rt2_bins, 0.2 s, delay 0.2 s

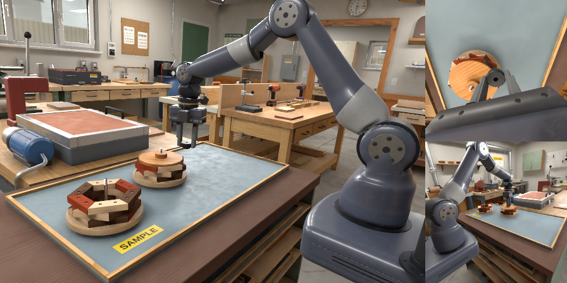R 611 60 1023, 0 0 -100, -93 -38 0, 38. Base. Camera -12 725 1286, 59 -76 -27, -78 -63 7

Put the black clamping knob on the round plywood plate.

0 131 132 128 129 127 136 254 128 128 128
